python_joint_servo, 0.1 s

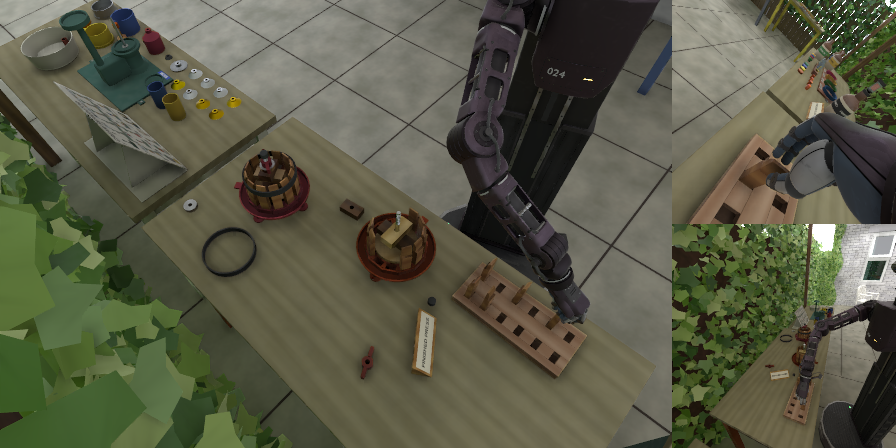R joints 70 0 -115 64 82 -22 0, 480 157 107, 0 0 -100, 34 94 0, 17, tips 12 25 105, 20 54 105, 6 54 105, -8 33 55, -18 32 50. Torso joints 808. Base. Camera 1018 -85 1082, -47 -28 -83, -42 91 -7
arm.servo_j([1.224, 0.004, -2.014, 1.109, 1.425, -0.387, 0.001])
arm.gripper.move(0.017)
arm.move_thumb(0.012, 0.025, 0.105)
arm.move_index(0.020, 0.054, 0.105)
arm.move_middle(0.006, 0.054, 0.105)
arm.move_ring(-0.008, 0.033, 0.055)
arm.move_little(-0.018, 0.032, 0.050)
torso.move(0.808)
base.move(0.000, 0.000, 0.000)

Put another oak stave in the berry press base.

arm.servo_j([1.197, -0.001, -2.004, 1.073, 1.467, -0.384, -0.075])
arm.gripper.move(0.004)
arm.move_thumb(0.012, 0.031, 0.105)
arm.move_index(0.020, 0.048, 0.105)
arm.move_middle(0.006, 0.049, 0.105)
arm.move_ring(-0.008, 0.034, 0.055)
arm.move_little(-0.018, 0.032, 0.049)
